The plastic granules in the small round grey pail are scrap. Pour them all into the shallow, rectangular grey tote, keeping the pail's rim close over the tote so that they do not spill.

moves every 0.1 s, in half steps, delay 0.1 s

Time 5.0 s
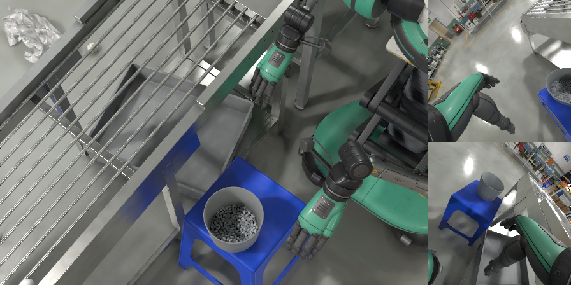C563 R526866479500600499436500423096t515488623i521606624m504606625r487607622l472604602e589791563 L537823363501600500564500577096t515512623i521394624m504394625r487393622l472396602e629813378

hold
R499500494t500506501i500494501m500494500r500494500l500496502
R498500483498502501500t500511501i500489501m500488500r500488500l500491504
R496502466499504503500t500511501i500488501m500488500r500488500
R497502450499506503500t500512500i500488500m500488500r500488500
R495502433497508504500t500512500i500489500m500488500r500488500l501495503
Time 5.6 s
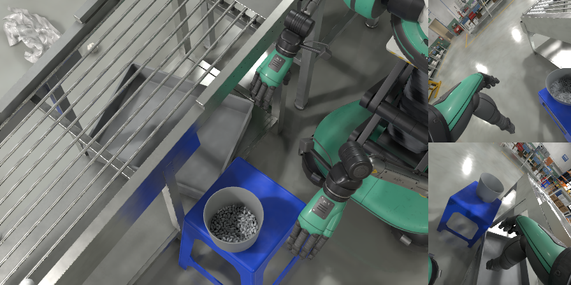C563 R525866471499600499434498425073t515502624i521590626m504591625r488591622l472596606e589799559 L537824363501600500564500577096t515512623i521394624m504394625r487393622l472396602e629813378

R492502419496510506500t500506500i500498500m500499500r500494500l501494503
R491504408496510506500t501517500i500492500m500495500r500495500l501491503
R491504399495512507500t500502500i500498500
R491504395495512507500t500509500i500495500
R491504395496514509500t499495500i500501500e494578404
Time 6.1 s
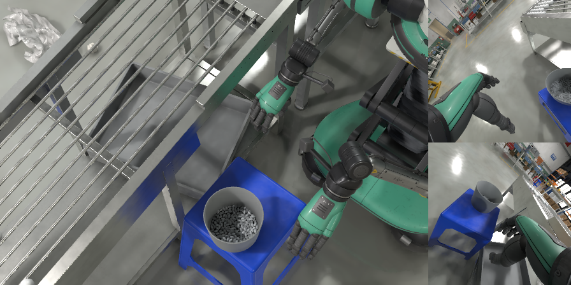C563 R522867447493600496427492432054t515514625i521583626m504585625r488584622l473586610e588822541 L537824363501600500564500577096t515512623i521394624m504394625r487393622l472396602e629813378

R491504395496514509500e476562413
R491504395494514510500t500495500e460550422
R491504395492516511500e455544422
R492506396492518511500e450538420
R491506395492518511500e441528420 L500498500
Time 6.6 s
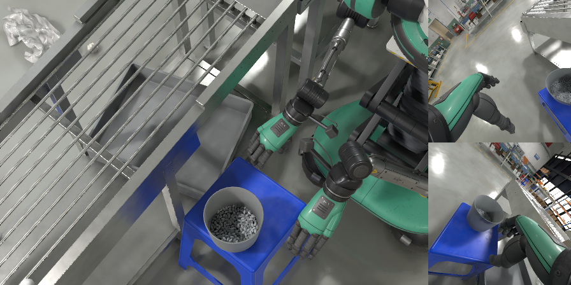C563 R520869420483598492419482444059t515510625i521584626m504584625r488584622l473586610e579835519 L537824363501600500564500577096t515512623i521394624m504394625r487393622l472396602e629813378

R491506395493520513500e433520417
R490508397491524514500e435512412
R492510401490526516500e439506408
R493508416489528517500e454500414
R496508435489526517500e471498425
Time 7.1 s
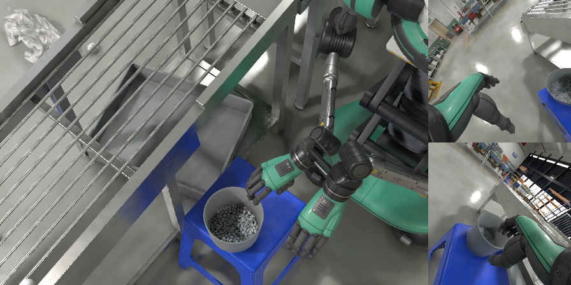C563 R517871396468594491412467465059t515510625i521584626m504584625r488584622l473586610e564838497 L537824363501600500564500577096t515512623i521394624m504394625r487393622l472396602e629813378

R498508456489524514500e480496443
R500506473492520511500e481494458
R501504488495514507500e483494475
R500502496496510506500e486494485
R500502500497506504500
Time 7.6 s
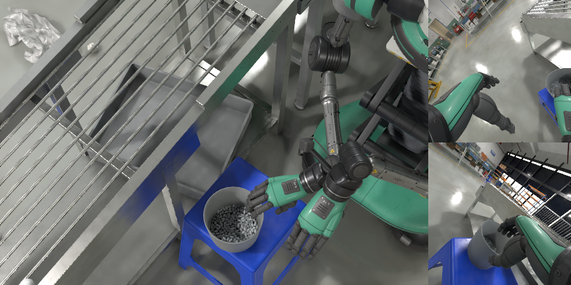C563 R516872391459591491412458479059t515510625i521584626m504584625r488584622l473586610e559837487 L537823363501600500564500577096t515512623i521394624m504394625r487393622l472396602e629813378

hold
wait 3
L500498500
R500498500e496508500 L500496500e496506497
Re495514498 Le493512495
Re495522498 Le492516493
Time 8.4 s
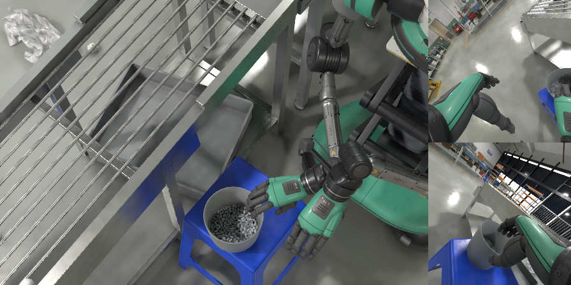C563 R516872391459591491412458480059t515510625i521584626m504584625r488584622l473586610e558838487 L537823363501600500564500577096t515512623i521394624m504394625r487393622l472396602e628814378

R499496498e495524498 L500496500e488518490
Re495528498 Le488522490
R500496500e495534498 Le485524488
Re494536496 Le482526487
Re493540495 Le479528486
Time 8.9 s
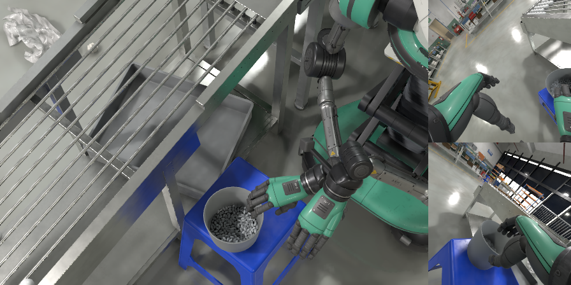C563 R516872391459591491412458480059t515510625i521584626m504584625r488584622l473586610e557846486 L537823363501600500564500577096t515512623i521394624m504394625r487393622l472396602e625819375

Re492544493 Le477530485
R500498500e494546492 Le475530486
Re493548490 Le472532485
Re492548488 Le472530485
Re492548488 L503498501e472530485
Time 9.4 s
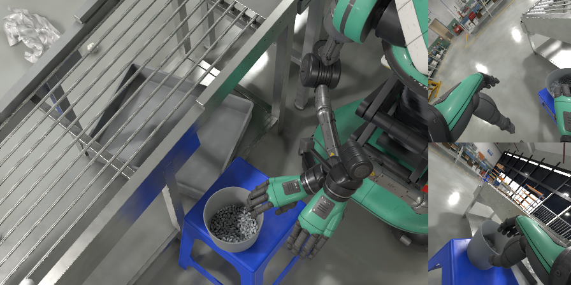C563 R516872391459591491412458480059t515510625i521584626m504584625r488584622l473586610e555857485 L537823363501600500564500577096t515512623i521394624m504394625r487393622l472396602e618827371

Re493546486 Le476522479
Re494546485 Le489500452
Re494544483 L500498500e500480435
Re494542483 Le505472435
Re494536485 L500500500e503476449
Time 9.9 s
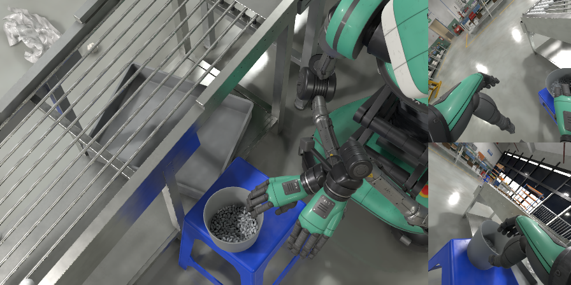C563 R516872391459591491412458480059t515510625i521584626m504584625r488584622l473586610e554869481 L537823363501600500564500577096t515512623i521394624m504394625r487393622l472396602e615827360

R500500500e495532487 Le502482461
R500500500e495528487 Le501486470
R500502500e496524488 L500500500
Re498518492 L500502500e499496485
R500502500 Le501494488
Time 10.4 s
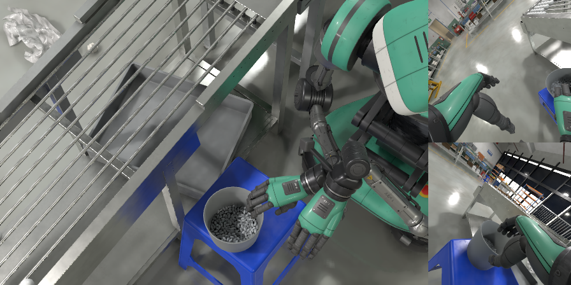C563 R516872391459591491412458480059t515510625i521584626m504584625r488584622l473586610e553875478 L537823363501600500564500577096t515512623i521394624m504394625r487393622l472396602e615824353

hold
hold
hold
hold
R501510502t500504500i500497500m500496500r500496500l500498500
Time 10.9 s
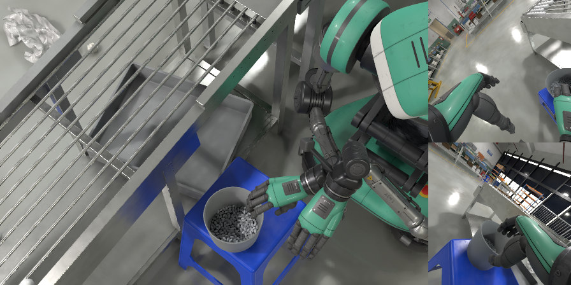C563 R516872391459591491412458480059t515510625i521584626m504584625r488584622l473586610e553876478 L537823363501600500564500577096t515512623i521394624m504394625r487393622l472396602e615823352

R498518501t500505500i500496500m500495500r500495500l500497500
R496528502i500495500m500495500r500495500l500497500
R496534502t500504500i500495500m500495500r500495500l500497500
R496544502t500504500i500495500m500495500r500495500l500497500
R496550502t500504500i500495500m500495500r500495500l500497500
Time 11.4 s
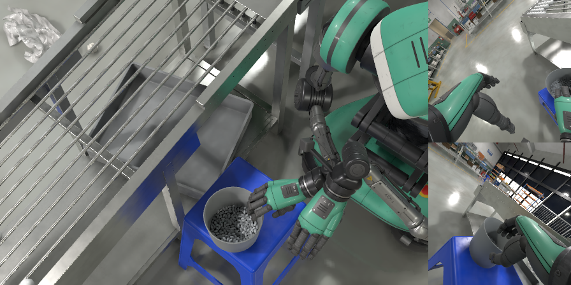C563 R515881391459591491412458480045t515517625i521577626m504576625r488576622l473581610e553876481 L537823363501600500564499577096t515512623i521394624m504394625r487393622l472396602e615823352

R496546502500502500500t500504500i500494500m500495500r500495500l500497500
R496540502t500504500i500494500m500495500r500495500l500497500
R498530501t500505500i500494500m500495500r500495500
R498522501t500505500i500494500m500495500r500495500l500497500e493500508
Rt500505500i500494500m500495500r500495500
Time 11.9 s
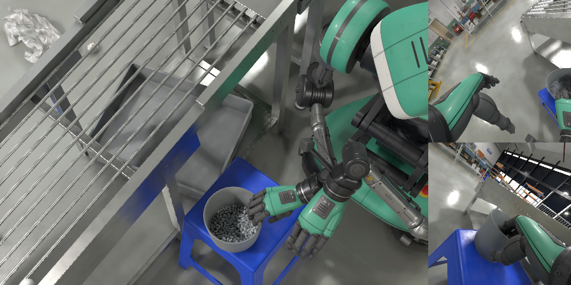C563 R515889391459591491411458481032t515522625i521568626m504569625r488569622l473577610e554877484 L537823363501600500564499577096t515512623i521394624m504394625r487393622l472396602e615823352

Rt500505500i500494500m500495500r500495500l500497500
Rt500505500i500494500m500495500r500495500l500497500
R501500502t500505500i500494500m500495500r500495500
Rt500505500i500494500m500495500r500495500l500497500
R500500500t499505500i500493500m500495500r500494500l500496500
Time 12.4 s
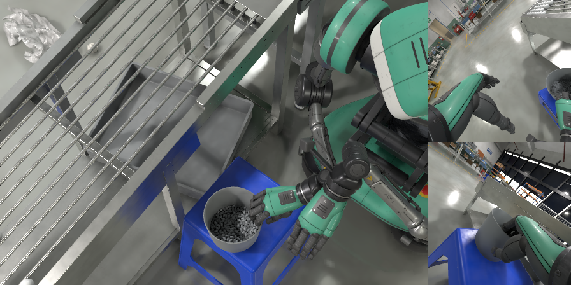C563 R514889391459591491411458481015t516530625i521559626m504561626r488561622l473572610e553877484 L537823363501600500564499577096t515512623i521394624m504394625r487393622l472396602e615823352

Rt499505500i500499500m500495500r500494500
Rt500506500i500501499m500495500r500494500l500495500
Rt500506500m500494500r500494500l500495500
Rt500506500m500494500r500495500l500494500
Rt500506500m500495500l500494500
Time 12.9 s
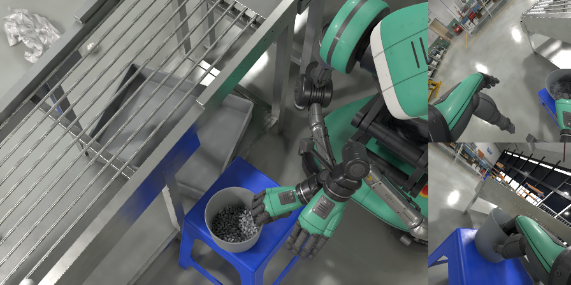C563 R515889391459591491411458481004t515537625i521559625m504553626r488553622l472565610e553877484 L537823363501600500564499577096t515512623i521394624m504394625r487393622l472396602e615823352

Rt500504499i500499500m500499499l500493500
Rt501512495i500494498m500498498r500497499l500489499
Rt502519492i499490497m500496497r500496498
Rt502522490i499489496m500494497l501496499
Rt502523489i499488495m501494497
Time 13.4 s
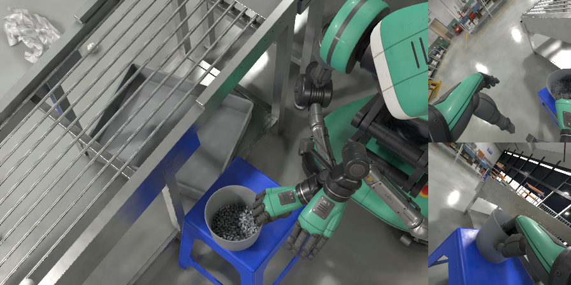C563 R514890391459591491411458481000t516541624i520558625m504551625r487550621l472555609e553877484 L537824363501600500564499577096t515512623i521394624m504394625r487393622l472396602e615824352

Ri500487495r501498499
Ri500486495m501494497r501497499
Rl499500500
R501496502r500498499
hold
hold
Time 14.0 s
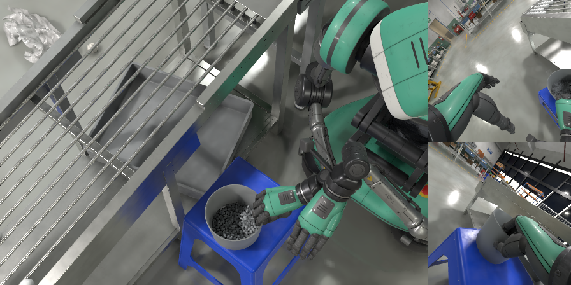C563 R515889391459591491411458481000t516541624i521557625m505551625r487550621l472555609e553877484 L537823363501600500564499577096t515512623i521394624m504394625r487393622l472396602e615823352

hold
R500488500
R501476502498502501500
R501464511495506503500t500522490i499486494l501499500
R503460523491512505500
R504462534488518504500t500524489r501497499
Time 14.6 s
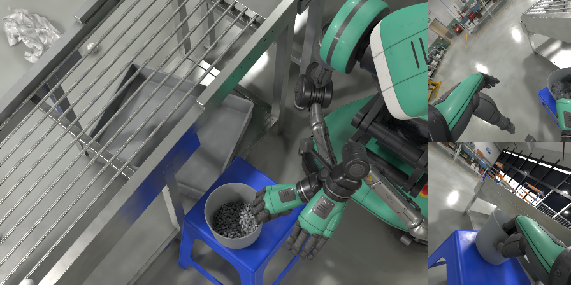C563 R515884393458590490411457484000t516541624i521557625m505551625r487550621l472555609e554877484 L537824363501600500564499577096t515512623i521394624m504394625r487393622l472396602e615823352

R503466541486524503500t500527487i499484493m500493497
R503470550483528502500
R502472557481532503500
R503478563483534502500e516500523
R501482567483534502500
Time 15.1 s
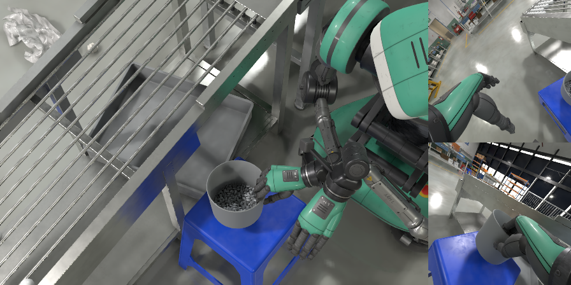C563 R515877405454588487411456511000t516541624i521557625m505550625r488550621l473555609e559877489 L537824363501600500564499577096t515512623i521394624m504394625r487393622l472396602e615823352

R499486572482534500500
R499490577484534499500
R497494582486536498500
R495500588486536498500
R496510594488536499500e542490555
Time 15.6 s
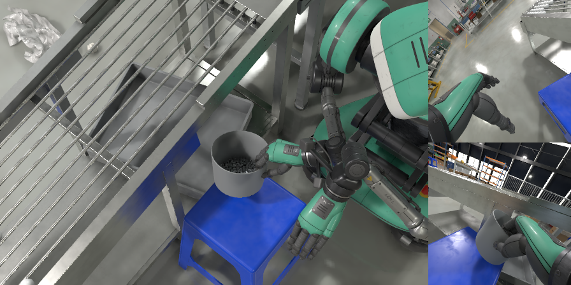C563 R515874424452587488419461543000t516541624i521557625m505550625r488549621l473555609e566876498 L537824363501600500564499577096t515512623i521394624m504394625r487393622l472396602e615823352

R496520601493534499500e558484560
R497532603499532498500e553476565
R497542600504530498500e539470568
R499552595507526501500e528468564
R500560592513522503500e524468560
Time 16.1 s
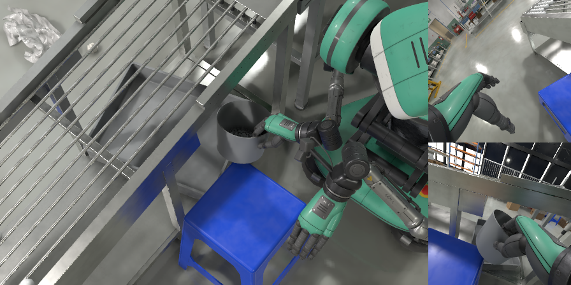C563 R514882449452588498433465566000t516541624i521557625m505550625r488549621l473555609e577870515 L537823363501600500564499577096t515512623i521394624m504394625r487393622l472396602e615823352

R501566585517518503500e534470548
R501570580520516503500t499526487e533472535
R502574578521514502500
R503578575524512503500
R503580572528510502500
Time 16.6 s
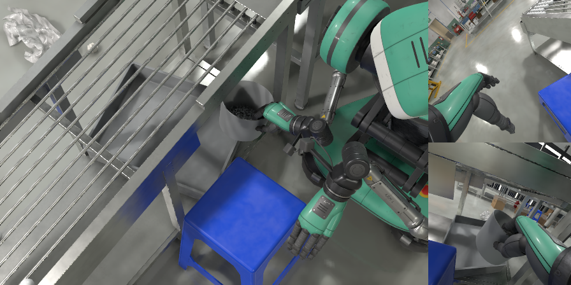C563 R513900471451585518444454569000t516541624i521557625m505550625r488549621l473555609e583863524 L537823363501600500564499577096t515512623i521394624m504394625r487393622l472396602e615823352

R504582570530508501500
R503584568531504500500e492502502
R504586565534502501500e487508496
R502584562536502500500e484514486
R502578557537502497500
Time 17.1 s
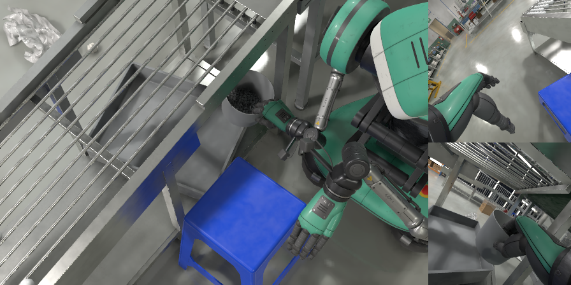C563 R514924491452575545448434554000t516541624i521557625m505550625r488549621l473555609e582864524 L537824363501600500564499577096t515512623i521394624m504394625r487393622l472396602e615824352

R503570550537498492500
R504562543537496488500
R501552533537496484500
R499542525536496482500t498526488i499483493m500494497
R497532520533496481500
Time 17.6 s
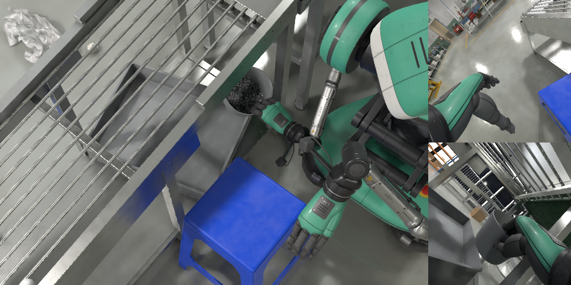C563 R515939502457563565439427530000t516541624i522557625m504550625r488550621l473555609e578868518 L537824363501600500564499577096t515512623i521394624m504394625r487393622l472396602e615823352

R493524517531498477500e490512480
R488520515530500476500
R482518514527502475500
R475516517527504475500
R470514520526508476500
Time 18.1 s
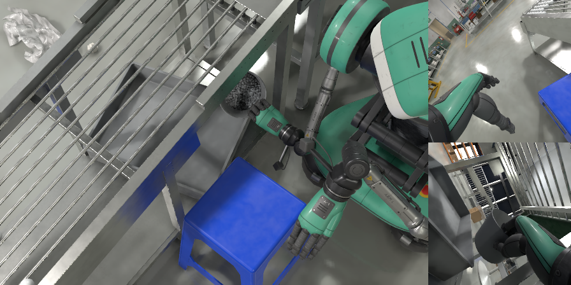C563 R512944506468553579426435514000t516540624i523556625m504550625r488550622l473556609e574871514 L537824363501600500564499577096t515512623i521394624m504394625r487393622l472396602e615823352

R470514520524508477500
R472514519521508480500
R476510515519506484500
R479508511516504487500
R486506507512502492500i497485493m501495497r501496498l501497499
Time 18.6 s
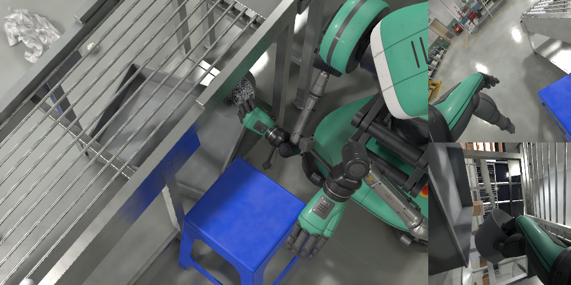C563 R505948511482542589415447508000t516540624i523555625m504550625r488550622l473556610e567873509 L537824363501600500564499577096t515512623i521394624m504394625r487393622l472396602e615823352

R490504507509502495500
hold
hold
hold
hold
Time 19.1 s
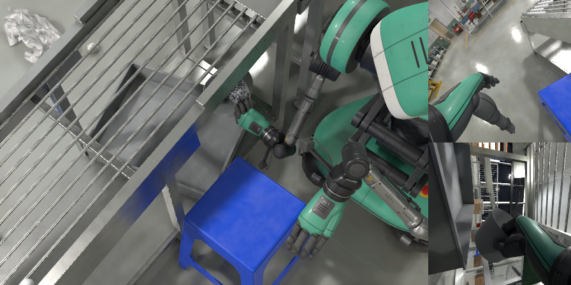C563 R504948513485538591414450506000t516540624i522556625m505550625r488550622l473556609e566874507 L537824363501600500564499577096t515512623i521394624m504394625r487393622l472396602e615823352

hold
hold
hold
hold
hold
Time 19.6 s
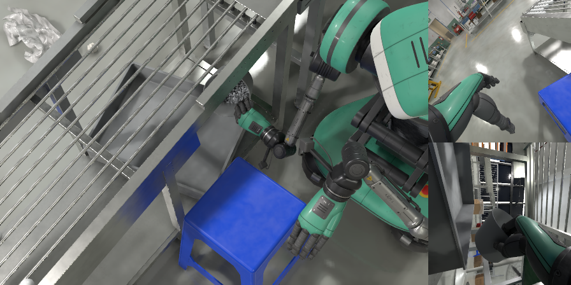C563 R504948513485538591414450506000t516540624i522556625m505550625r488550622l473556609e566874507 L537824363501600500564499577096t515512623i521394624m504394625r487393622l472396602e615823352

R500498500503500501500
R500498500504500498500
R498500501505502497500
R493504504510502493500
R488508506515502490500
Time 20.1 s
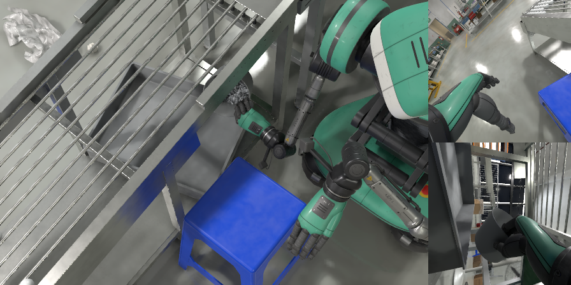C563 R503949513486535593412452506000t516540624i522556625m505550625r488550622l473556609e565874506 L537824363501600500564499577096t515512623i521394624m504394625r487393622l472396602e615823352

R484510508518502486500
R480510508519504481500
R480508508521504476500
R480506508522506473500
R481502507520506469500
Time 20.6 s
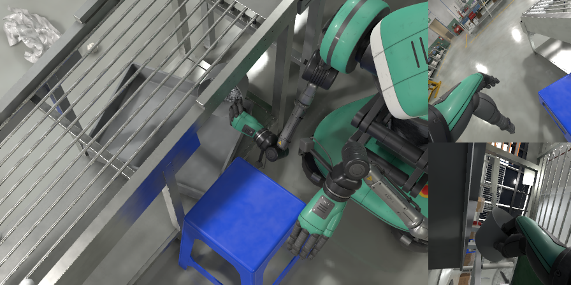C563 R499951515495521598405468501000t516540624i522555625m505551625r488551622l473556609e559876499 L537824363501600500564499577096t515512623i521394624m504394625r487393622l472396602e615823352

R483496506520506469500
R486490507522502468500
R487486509523500470500
R488484508524500472500
R490482507526498476500t498527487i498487494m500495497r500494497
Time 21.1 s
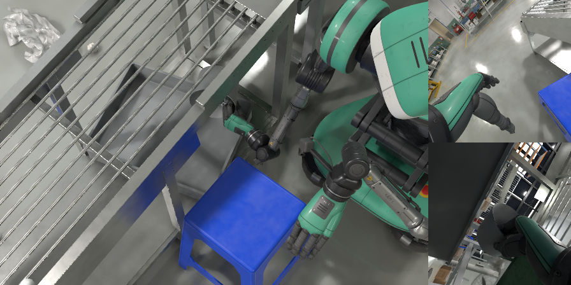C563 R495949517500505600400493500000t515540624i522554624m505551625r488551622l473556609e555875498 L537824363501600500564499577096t515512623i521394624m504394625r487393622l472396602e615823352

R491482505527496477500
R491482505528496479500
R492482502528496484500
R494482501527494486500t500527487i500489495r502493497
R494482501527494486500
